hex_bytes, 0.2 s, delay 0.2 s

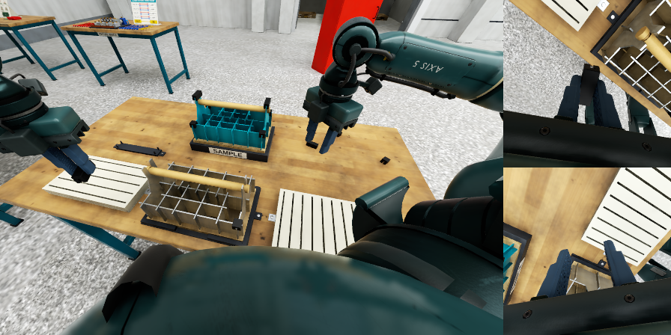R 165 283 340, -1 100 0, 47 0 -88, 42. L -351 266 237, 0 100 0, 97 0 23, 17. Base. Head -26 48. Camera 507, 0 74 67, 100 0 0

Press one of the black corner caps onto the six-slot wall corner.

A1E83F8E57FF7FB7D79DA92A91D88A8007F29AFFFF800800800800800
